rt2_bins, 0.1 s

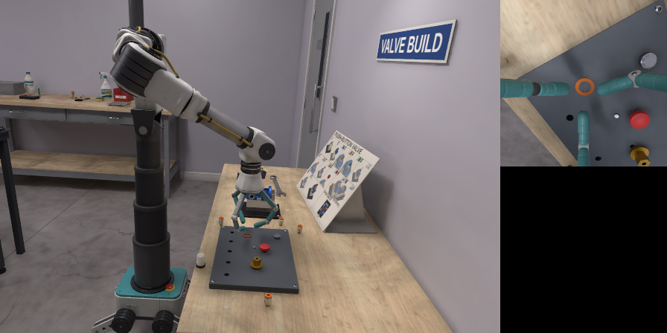R 419 -423 906, 1 0 -100, 52 -85 0, 37, tips 0 -25 168, 21 13 167, -22 13 167. Base. Camera 399 -1377 1431, 2 95 -31, 100 0 6

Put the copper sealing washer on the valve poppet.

0 128 128 128 128 128 128 200 128 128 128 128 128 128 128 128 128 128 128 128
